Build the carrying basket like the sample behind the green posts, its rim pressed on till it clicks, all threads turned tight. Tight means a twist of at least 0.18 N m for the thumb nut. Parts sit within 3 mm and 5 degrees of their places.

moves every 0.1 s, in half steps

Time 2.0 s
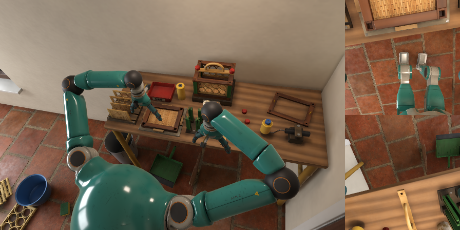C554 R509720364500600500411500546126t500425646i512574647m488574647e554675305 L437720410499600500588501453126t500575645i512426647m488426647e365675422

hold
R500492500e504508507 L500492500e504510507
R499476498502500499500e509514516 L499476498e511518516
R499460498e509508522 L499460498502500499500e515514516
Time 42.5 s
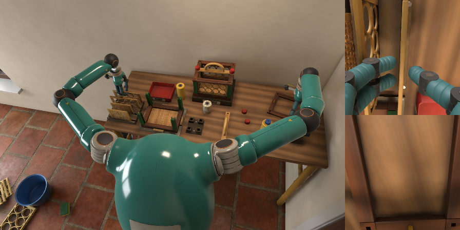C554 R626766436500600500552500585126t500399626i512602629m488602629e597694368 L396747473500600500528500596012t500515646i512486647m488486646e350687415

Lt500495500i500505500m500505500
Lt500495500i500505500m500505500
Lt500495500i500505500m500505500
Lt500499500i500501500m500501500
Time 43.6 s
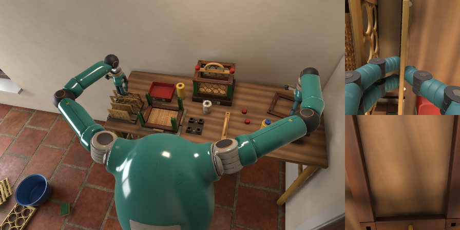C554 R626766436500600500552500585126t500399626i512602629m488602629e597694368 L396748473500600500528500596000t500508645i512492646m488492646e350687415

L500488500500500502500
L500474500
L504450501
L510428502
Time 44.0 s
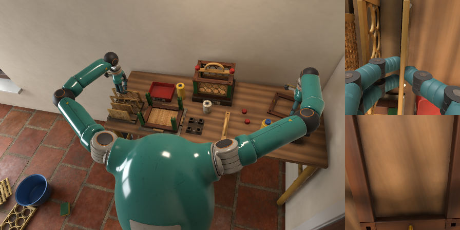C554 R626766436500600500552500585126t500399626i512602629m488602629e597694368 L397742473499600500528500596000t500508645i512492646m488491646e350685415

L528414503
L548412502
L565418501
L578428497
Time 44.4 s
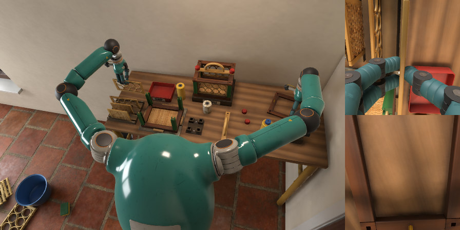C554 R626766436500600500552500585126t500399626i512602629m488602629e597694368 L406724474499600500528500596000t500508645i512492646m488491646e357679419

L586440492e556468530
L592452485
L595460475
L595470467
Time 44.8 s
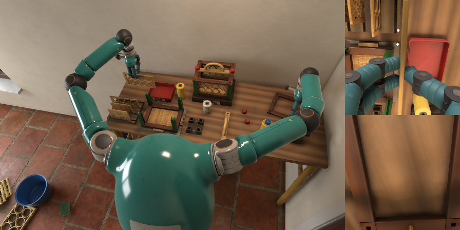C554 R626766436500600500552500585126t500399626i512602629m488602629e597694368 L425713470499600500528500596000t500508645i512492646m488491646e369674425

L594480459498500498500
L591488450
L585496443
L575504442
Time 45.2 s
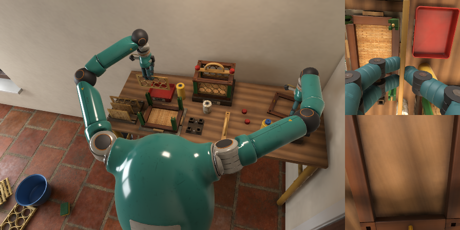C554 R626766436500600500552500585126t500399626i512602629m488602629e597694368 L444710460500600500528500596000t500508645i512492646m488491646e380671429

L557512453
L536514468
L515510484
L503504494
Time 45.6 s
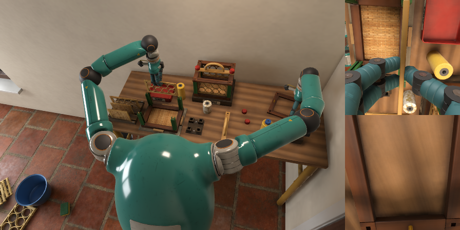C554 R626766436500600500552500585126t500399626i512602629m488602629e597694368 L453712453500600500528500596000t500508645i512492646m488491646e384672431

hold
hold
hold
L499504504498500500500
L497508508496500499500
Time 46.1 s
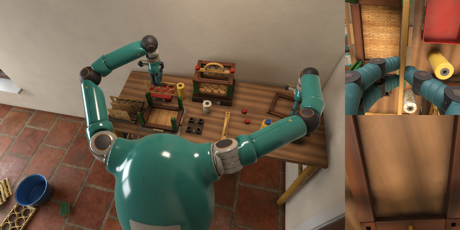C554 R626766436500600500552500585126t500399626i512602629m488602629e597694368 L453713453500600499528501596000t500508645i512492646m488491646e384672431

L497510506496502499500
L500510502
L500510500
L500510500
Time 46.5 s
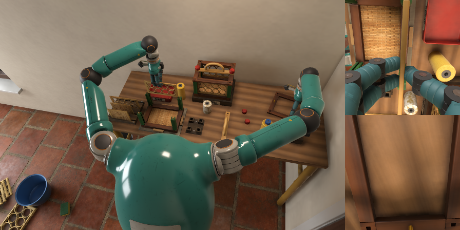C554 R626766436500600500552500585126t500399626i512602629m488602629e597694368 L453715453500600497529502596000t500508645i512492646m488491646e384674431

L500510500
L500510500t500481490m500516492
L500510500
L500512500
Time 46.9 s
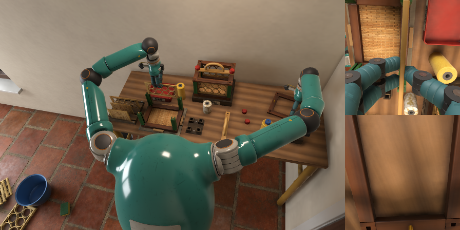C554 R626766436500600500552500585126t500399626i512602629m488602629e597694368 L453717453500600497529502596000t500508645i512492646m488492646e384675431

L500510500
hold
hold
hold
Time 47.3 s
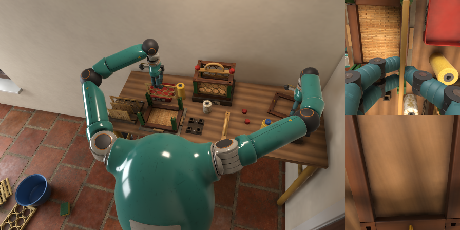C554 R626766436500600500552500585126t500399626i512602629m488602629e597694368 L453718453500600498529502596000t500508645i512492646m488492646e383675431

L500516500
L500532500
L500546500498498502500
L500552500
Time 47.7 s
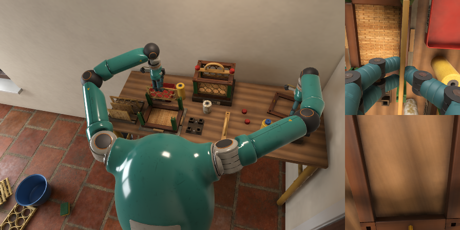C554 R626766436500600500552500585126t500399626i512602629m488602629e597694368 L453726453500600497528503596000t500508645i512492646m488492646e383678432

L500558500500500500500
L498556500
L498554500e494518501
L500548500
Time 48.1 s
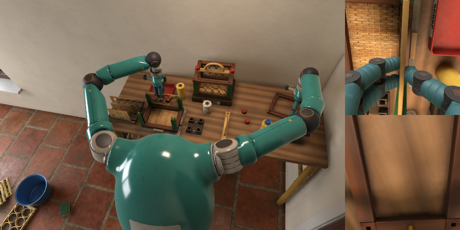C554 R626766436500600500552500585126t500399626i512602629m488602629e597694368 L452738453500600497528503596000t500508645i512492646m488492646e382684433

L500534500
L500522498
L500510500
hold
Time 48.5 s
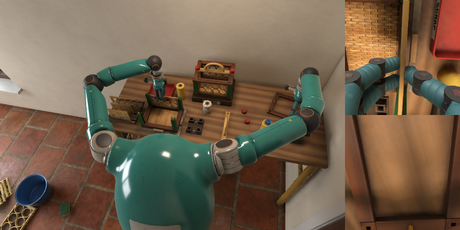C554 R626766436500600500552500585126t500399626i512602629m488602629e597694368 L452742453500600497528503596000t500508645i512492646m488492646e382686433

L500502500
hold
Lt500485493i500512495m500513495
Lt500495498i500504498m500504498
L500500500t500501500i500499500m500499500
Lt500502500i500498500m500498500
Lt500503500i500497500m500497500
L500498500t500504500i500496500m500496500
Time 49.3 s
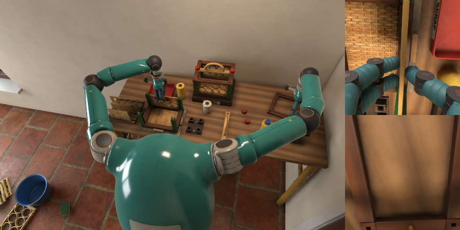C554 R626766436500600500552500585126t500399626i512602629m488602629e597694368 L452742453500600497528503596005t500511645i512489646m488489646e382686433

L498494500t500509500i500492500m500492500
L496478499
L486464498i500495500m500495500
L455464492
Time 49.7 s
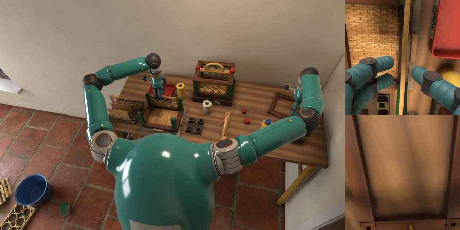C554 R626766436500600500552500585126t500399626i512602629m488602629e597694368 L451737453500600497528503596021t500520645i512482646m488482646e380684432

L421472485500498500500
L402484481502498500500
L396494480
L397498483
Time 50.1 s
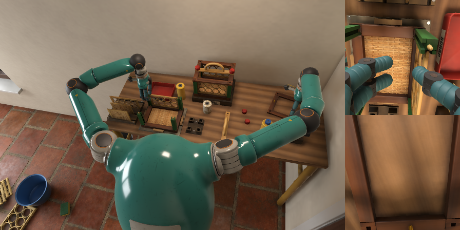C554 R626766436500600500552500585126t500399626i512602629m488602629e597694368 L432733449500600498527502596022t500520645i512481646m488481646e363681424

L397500483
L395502482502500500500
L396504480
L398508481
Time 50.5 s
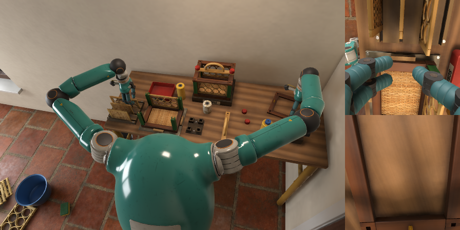C554 R626766436500600500552500585126t500399626i512602629m488602629e597694368 L410734445500600499527501596022t500520645i512481646m488481646e345680409

L399510483500500502500
L401518483502500502500
L412524483
L439530488
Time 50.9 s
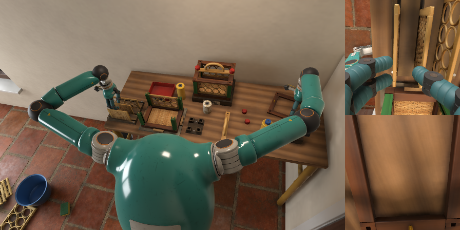C554 R626766436500600500552500585126t500399626i512602629m488602629e597694368 L389738441500600500527500596022t500520645i512481646m488481646e334677391

L470532495
L492522501
hold
hold
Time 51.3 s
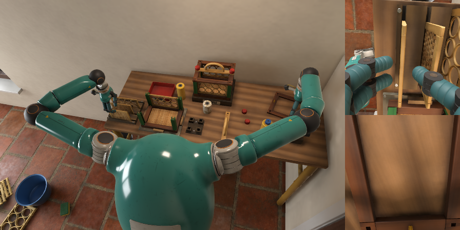C554 R626766436500600500552500585126t500399626i512602629m488602629e597694368 L385742441499600500527501596022t500520645i512481646m488481646e333677389

hold
L500512500t500495500i500505500m500505500
L500524500502500498500
L500528500t500495500i500505500m500505500
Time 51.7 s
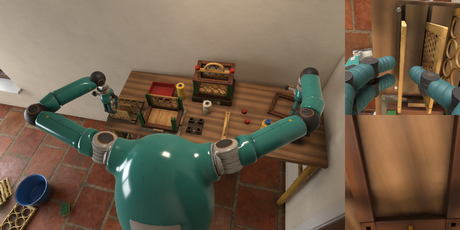C554 R626766436500600500552500585126t500399626i512602629m488602629e597694368 L385745441500600501527499596014t500516645i512485647m488485647e333677389

L500524498t500495500i500505500m500505500
L500516498t500495500i500505500m500505500
Lt500495500i500505500m500505500
Lt500495500i500505500m500505500
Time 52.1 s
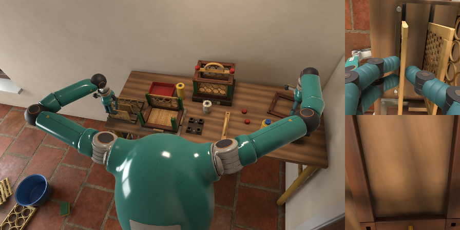C554 R626766436500600500552500585126t500399626i512602629m488602629e597694368 L385748441500600501527499596004t500511646i512490647m488490647e333678389

Lt500499500i500505500m500505500
Lt500496498i500503498m500503498
Lt500488494i500508496m500508496
Lt500480489i500513493m500513493
Lt500479489i500515493m500515493
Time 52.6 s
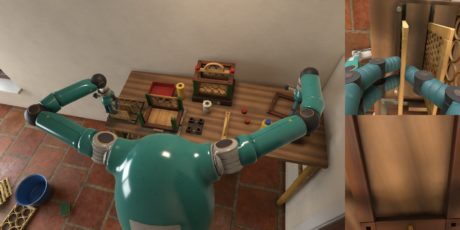C554 R626766436500600500552500585126t500399626i512602629m488602629e597694368 L385748441500600501527499596000t500509645i512492646m488492646e333678389

hold
hold
L500488502498500500500t500481490m500515493
L499470504498502500500
L504444503500504500500
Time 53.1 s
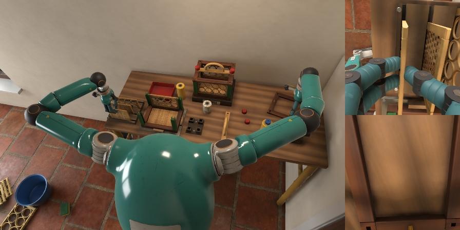C554 R626766436500600500552500585126t500399626i512602629m488602629e597694368 L385745441500600500528500596000t500509645i512492646m488492646e333678389

L510420502500510500500
L524406502500526500500e515480517
L540402505498542502500
L560408506498560502500
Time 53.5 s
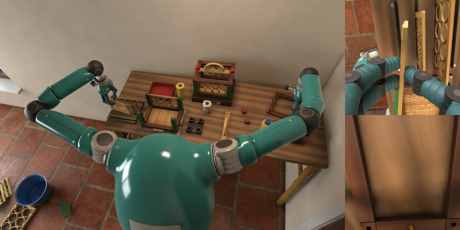C554 R626766436500600500552500585126t500399626i512602629m488602629e597694368 L390726442500600500545501589000t500509645i512492646m488492646e335674392

L572422508498574500500
L576440507500582500500
L576456507500584500500
L578470507500584502500e556498564
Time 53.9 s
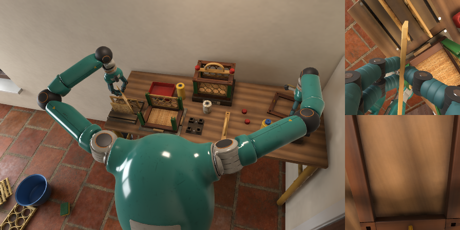C554 R626766436500600500552500585126t500399626i512602629m488602629e597694368 L406712443499600499587501549000t500509645i512492646m488492646e345674406

L578482507500584502500e559500561
L578494507500582500500e556500552
L572502506500578500500e554492542
L556510505500560500500e540490527
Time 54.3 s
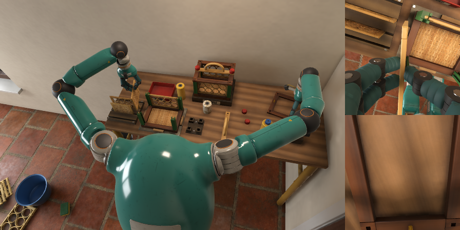C554 R626766436500600500552500585126t500399626i512602629m488602629e597694368 L422710445497600500600503491000t500509645i512492646m488492646e357673418

L538514504500540500500
L518512501500520500500
hold
L500502500500500498500
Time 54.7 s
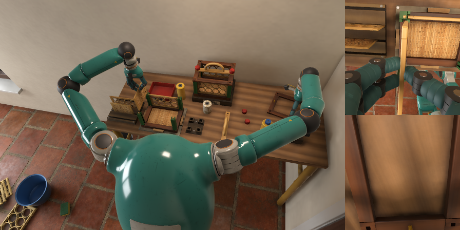C554 R626766436500600500552500585126t500399626i512602629m488602629e597694368 L427712445497600500596503472000t500509645i512492646m488492646e361673420

hold
L500500500500500500500
hold
L498504500499500504500
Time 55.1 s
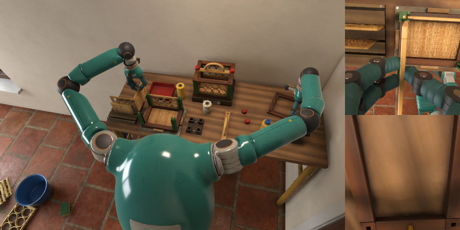C554 R626766436500600500552500585126t500399626i512602629m488602629e597694368 L427712445497600500596503472000t500509645i512492646m488492646e361673420

L498508500501500506500
L500510502
L500512502
L500512500
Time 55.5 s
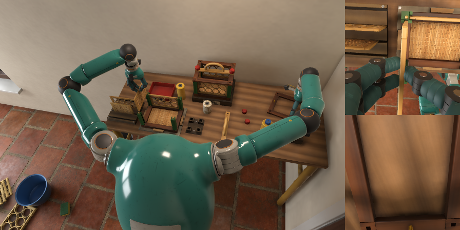C554 R626766436500600500552500585126t500399626i512602629m488602629e597694368 L427715445495600501596505472000t500509645i512492646m488492646e362674421

L500510500
L500510500
L500512500
L500512500
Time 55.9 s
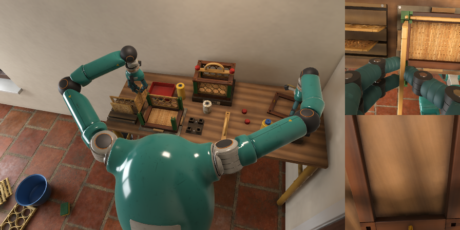C554 R626766436500600500552500585126t500399626i512602629m488602629e597694368 L427717445495600501596505472000t500509645i512492646m488492646e361675421

L500510500
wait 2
L500500500
hold
L500502500
L500516500
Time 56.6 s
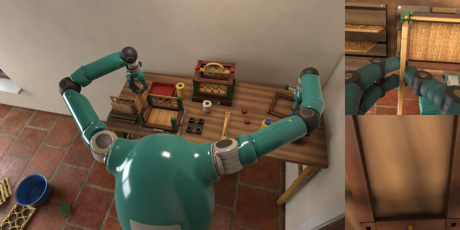C554 R626766436500600500552500585126t500399626i512602629m488602629e597694368 L427718445495600501596505472000t500509645i512492646m488492646e361675421

L500532500
L500546500500498502500
L500554500
L500558498
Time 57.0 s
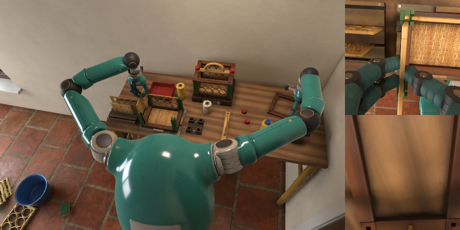C554 R626766436500600500552500585126t500399626i512602629m488602629e597694368 L427727445494600500596506473000t500509645i512492646m488492646e360679422

L500556498
L500554500
L498548500
L500536500e498508500
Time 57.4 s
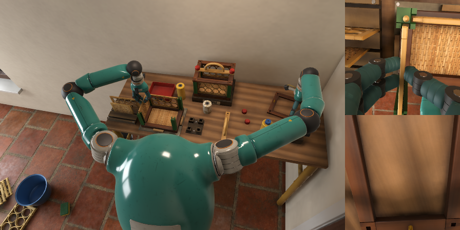C554 R626766436500600500552500585126t500399626i512602629m488602629e597694368 L427739445494600500596506473000t500509645i512492646m488492646e360685422

L500522500
L500508500
hold
hold
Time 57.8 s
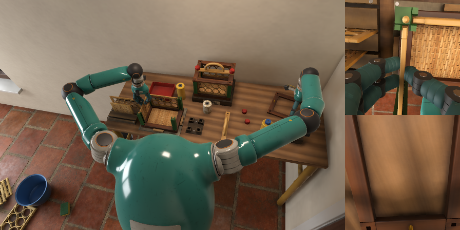C554 R626766436500600500552500585126t500399626i512602629m488602629e597694368 L427741445494600501596506473000t500509645i512492646m488492646e359685422

hold
Lt500490496i500508497m500508497
L500498500t500499500i500501500m500501500
Lt500501500i500499500m500499500
Lt500502500i500497500m500497500
Lt500503499i500496499m500496499
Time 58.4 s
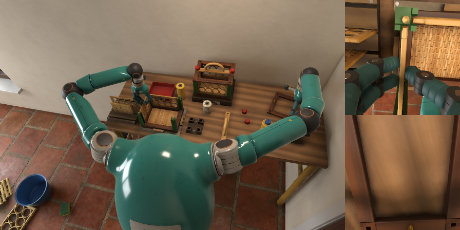C554 R626766436500600500552500585126t500399626i512602629m488602629e597694368 L427741445494600500596506473005t500511645i512489647m488489647e359685422

L498494500500498500500t500508500i500492500m500492500
L496476499500494500500t500509500i500492500m500492500
L489460502500486500500
L466458507500462500500
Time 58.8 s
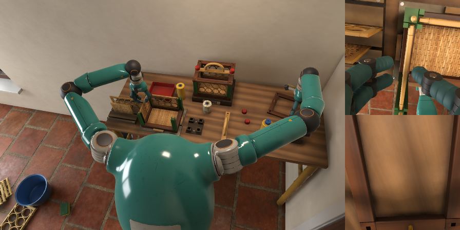C554 R626766436500600500552500585126t500399626i512602629m488602629e597694368 L425736446494600500598506481022t500520645i512481646m488481646e359683421

L444464509500436498500
L431476511501422496500
L429486512501420496500
L429494512500418498500
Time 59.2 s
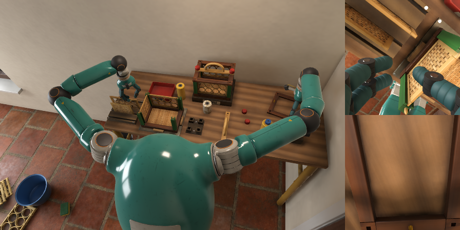C554 R626766436500600500552500585126t500399626i512602629m488602629e597694368 L411731448497600498593503537023t500520645i512481646m488481646e349679413

L431500513502418498500
L429508510502418498500e463490453
L429514510502420498500e467488454
L431526511502422500500
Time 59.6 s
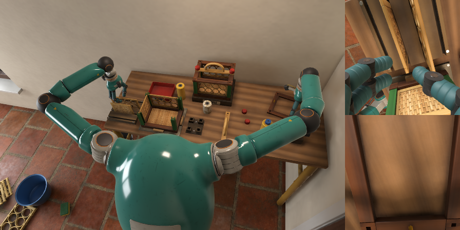C554 R626766436500600500552500585126t500399626i512602629m488602629e597694368 L396733450499600499555501584023t500520645i512481646m488481646e341678403

L438536510502428500500
L459544505502452500500
L481540503502476500500
L496524501
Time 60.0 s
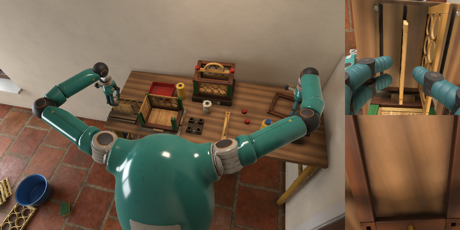C554 R626766436500600500552500585126t500399626i512602629m488602629e597694368 L388741451500600500526501596023t500520645i512481646m488481646e337679398

hold
L500502500
hold
L500502500t500497500i500504500m500504500
L502512502t500496500
